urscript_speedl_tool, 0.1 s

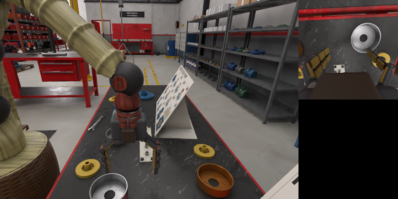R -51 376 387, 1 100 0, -100 1 -7, 127. Camera 435, 0 36 93, 100 -1 0

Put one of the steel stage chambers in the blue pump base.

speedl(in_tool([0.077, 0.127, -0.024, 0.00, 0.00, 0.00]), a=5)
rq_move(10)
